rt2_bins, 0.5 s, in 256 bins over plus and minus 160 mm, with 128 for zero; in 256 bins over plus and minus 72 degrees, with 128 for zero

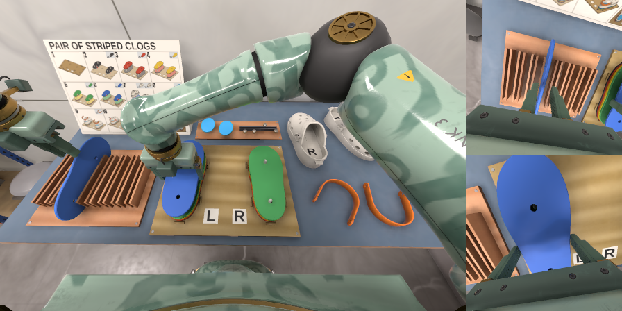R 386 147 62, 0 1 -100, 0 -100 -1, 98. L 416 429 135, 9 0 -100, -1 -100 0, 24. Base. Head 0 55. Camera 180 0 457, 57 0 -82, 0 -100 0

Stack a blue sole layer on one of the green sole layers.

0 129 128 116 128 128 126 30 128 129 105 129 127 128 198 128 128 128 128 128
